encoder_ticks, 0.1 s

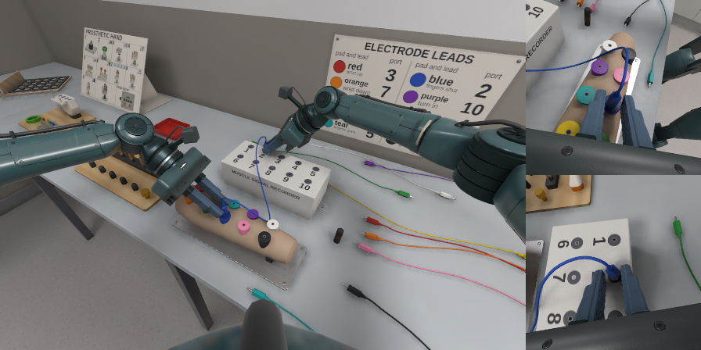R joints 83 19 -90 55 115 -50 -45, 651 -17 105, 25 64 -73, 93 -36 0, 20. L joints 83 47 -94 95 134 -64 -78, 426 87 116, -28 -71 -64, -93 36 1, 20. Torso joints 331. Base. Head 0 42. Camera 113 0 485, 74 0 -67, 0 -100 0
2991,2262,1023,2673,3354,1485,1541,20,2994,2588,977,3131,3572,1321,1160,20,331,0,0,2048,2049,2527

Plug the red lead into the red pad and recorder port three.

2992,2265,1024,2675,3354,1483,1541,20,2994,2591,979,3132,3572,1317,1160,20,331,0,0,2048,2048,2527
